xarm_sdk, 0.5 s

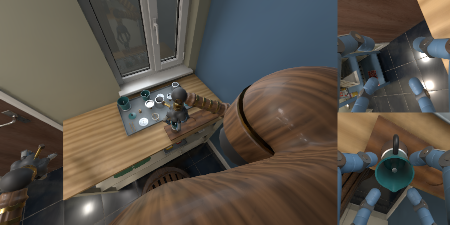R 409 -267 144, 0 0 -100, -32 -95 0, 78, tips 0 -49 179, 48 -1 179, 0 48 179, -49 0 178. L 560 578 154, 59 40 -70, 28 -92 -29, 90, tips 0 55 179, 54 0 179, 0 -55 179, -54 0 179. Base. Head -29 57. Camera 95 -33 859, 48 -27 -83, -48 -88 0
right.set_servo_cartesian([409.3, -266.6, 144.3, 179.9, 0.1, -18.8])
right.set_gripper_position(338)
right.move_thumb(0.0, -48.8, 178.7)
right.move_index(48.2, -0.7, 178.8)
right.move_middle(-0.2, 48.5, 179.0)
right.move_ring(-48.8, 0.0, 178.4)
left.set_servo_cartesian([560.1, 578.1, 154.4, -157.8, -40.4, 2.1])
left.set_gripper_position(391)
left.move_thumb(0.0, 54.9, 178.7)
left.move_index(54.4, 0.0, 178.6)
left.move_middle(0.0, -54.5, 178.7)
left.move_ring(-54.4, 0.0, 178.6)
base.move(0.0, 0.0, 0.0)
head.move(-28.7, 56.5)

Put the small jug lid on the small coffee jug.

right.set_servo_cartesian([410.0, -267.0, 156.9, 179.9, 0.4, 16.7])
right.set_gripper_position(339)
right.move_thumb(0.0, -49.0, 178.6)
right.move_index(48.5, -0.6, 178.9)
right.move_middle(-0.3, 48.4, 179.0)
right.move_ring(-49.1, 0.2, 179.0)
left.set_servo_cartesian([560.2, 578.0, 154.2, -157.8, -40.3, 2.1])
left.move_index(54.2, 0.0, 178.2)
left.move_middle(0.0, -54.3, 179.1)
left.move_ring(-54.1, 0.0, 178.2)
base.move(0.1, 0.2, 0.0)
